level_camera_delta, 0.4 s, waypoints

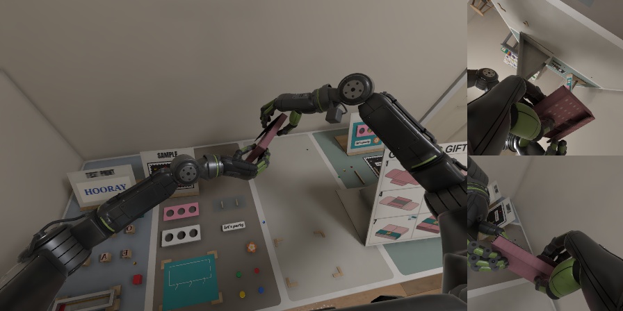R 118 396 445, -29 95 6, -84 -29 46, 35, tips 15 26 123, 21 73 125, 4 79 125, -12 73 122, -27 76 109. L 70 441 395, 59 -3 81, -74 -43 52, 14, tips 15 -31 124, 20 -60 125, 4 -61 125, -13 -60 122, -28 -61 109. Base. Head -7 49. Camera 1424, 0 76 65, 100 0 0

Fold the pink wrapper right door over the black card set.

R491502478500500500468t501519494i500489497m500494499r500500500l500500500 L500500500500500500486t499473489i500516494m500505498r500503499l500501500 B500500500
